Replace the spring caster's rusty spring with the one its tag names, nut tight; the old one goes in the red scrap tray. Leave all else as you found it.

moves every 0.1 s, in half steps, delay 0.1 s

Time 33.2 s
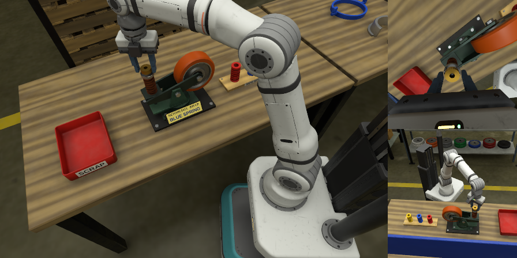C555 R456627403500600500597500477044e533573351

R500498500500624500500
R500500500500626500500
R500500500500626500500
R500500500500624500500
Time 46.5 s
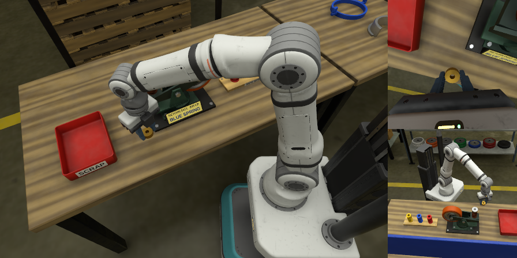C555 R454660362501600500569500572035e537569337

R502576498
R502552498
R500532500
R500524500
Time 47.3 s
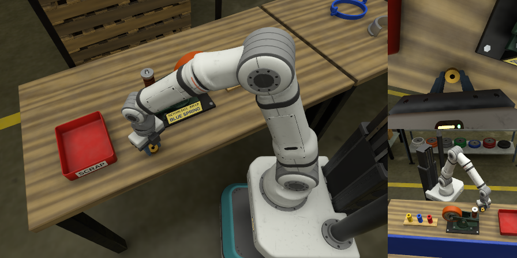C555 R454681361500600500568500573035e529572339

R500500500500500500515
hold
hold
hold
hold
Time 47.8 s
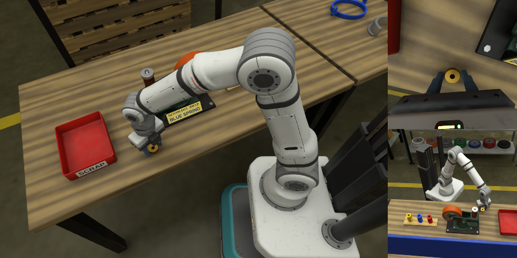C555 R454681361500600500568500573050e529572339

hold
R500488500
R500472500
R500448500
R500426502
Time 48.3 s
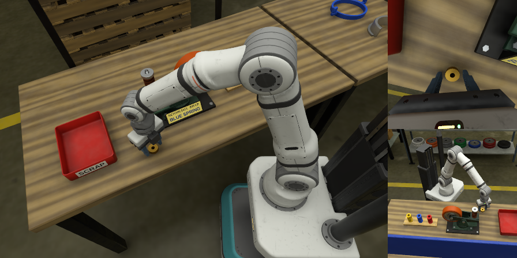C555 R454678361500600500568500573050e530571339

R500402506
R500384512
R500376520
R501378530
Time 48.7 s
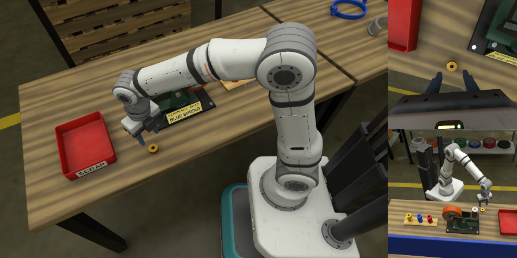C555 R454656363499600500568500573050e539568337

R501384544500502498500
R501388556500502498510
R503400574
R504416590
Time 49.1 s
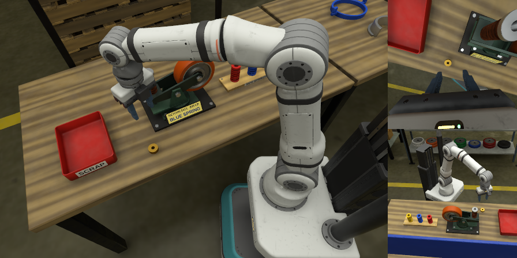C555 R454634371500600500569500573050e541568338

R504438604500502500500
R504458610
R502478598
R502496578
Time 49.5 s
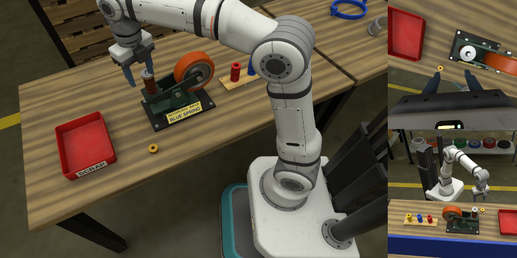C555 R455620391500600500569500572060e536570345

R501518550
R501536530
R502544512
R502544504
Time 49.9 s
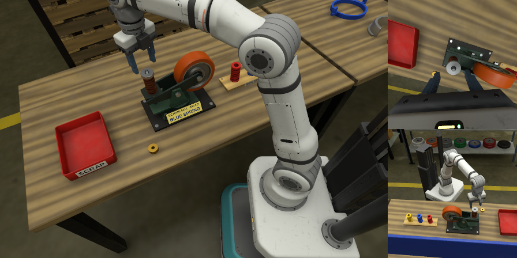C555 R456623403500600500569500572060e533573351

R500534500
R500526500500502500474
R500514498
R500504500500500500500
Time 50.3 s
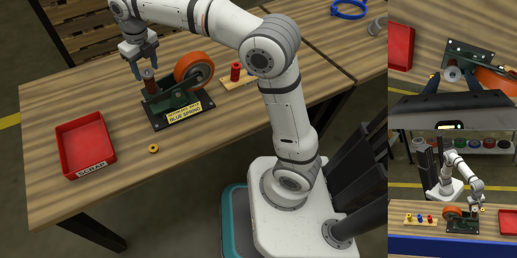C555 R456630403500600500570500572060e533573351

hold
R500500500
hold
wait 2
R500490500
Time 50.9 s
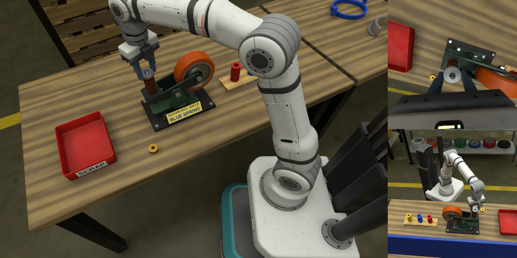C555 R456631403500600500570500572043e533573351

R500480500
R500462500
R500452500
R500456500
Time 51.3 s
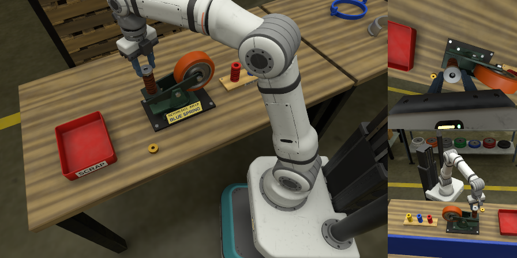C555 R456626403500600500570500572043e533573351

R500470500
R500486500
hold
hold
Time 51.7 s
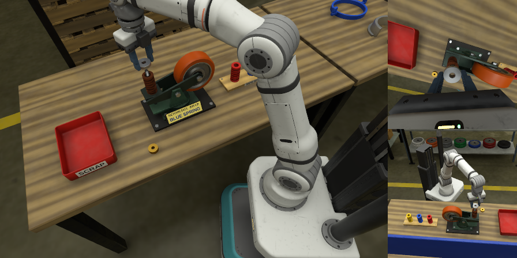C555 R456620403500600500570500572043e532573351

R498488498
R496478494
R486478480
R473486465
R455500443
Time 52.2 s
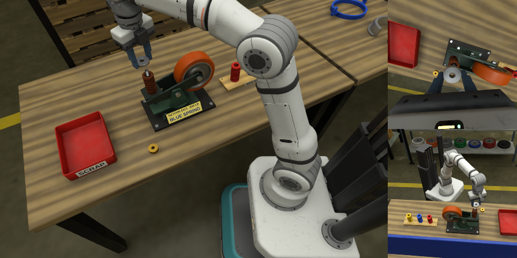C555 R455617401500600500570500572043e531573351

R443516425500498500500
R436540415
R436560417
R443584427
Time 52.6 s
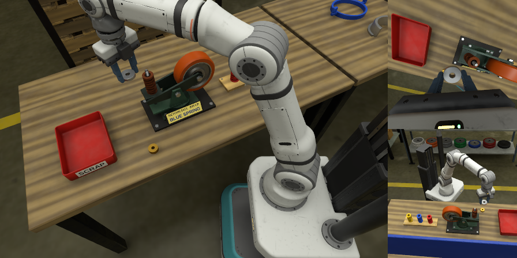C555 R444621387500600500569500572043e526574347

R455598439
R467612453500498502500
R477620468
R484622478
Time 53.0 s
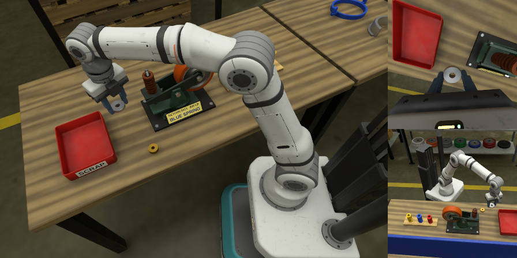C555 R433641374500600500569500573043e521576344

R490622486
R496614492
R500598496
R500572500
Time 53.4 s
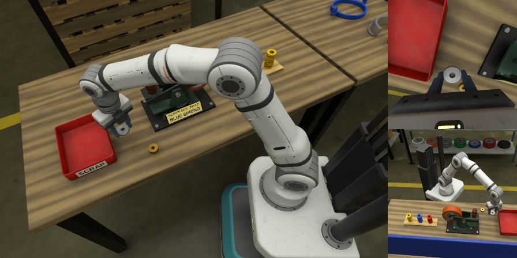C555 R431666371500600500569500573043e515580344

R500552500
R502532500
R502522500
hold
